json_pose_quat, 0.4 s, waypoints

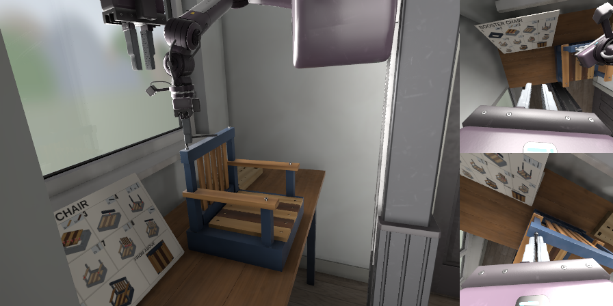R 446 47 370, 0 0 -100, 47 -88 0, 5. L 402 240 575, 0 0 -100, -24 -97 0, 20. Base. Camera 12 694 546, 41 -87 -29, -91 -41 -7
{"right": {"position": [0.446, 0.047, 0.370], "rotation": [0.000, 0.971, 0.241, -0.002], "gripper": 0.005}, "left": {"position": [0.402, 0.240, 0.575], "rotation": [0.002, 0.993, -0.122, 0.000], "gripper": 0.020}, "base": [0.000, 0.000, 0.000]}

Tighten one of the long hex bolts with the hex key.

{"right": {"rotation": [0.001, 0.981, 0.195, -0.002], "gripper": 0.004}, "left": {"position": [0.403, 0.240, 0.575]}}
